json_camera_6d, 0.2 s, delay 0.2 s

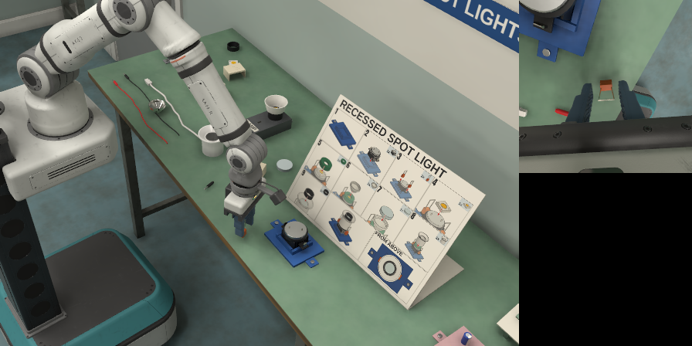R -36 124 1428, -4 74 67, -49 57 -66, 33. Camera 1086, 4 -74 -67
{"arm": {"position": [-0.036, 0.124, 1.428], "rotation": [0.869, 0.357, -0.343, -0.493, 0.569, -0.658], "gripper": 0.033}}

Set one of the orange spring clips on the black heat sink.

{"arm": {"position": [-0.036, 0.138, 1.441], "rotation": [0.869, 0.355, -0.344, -0.493, 0.569, -0.658], "gripper": 0.033}}
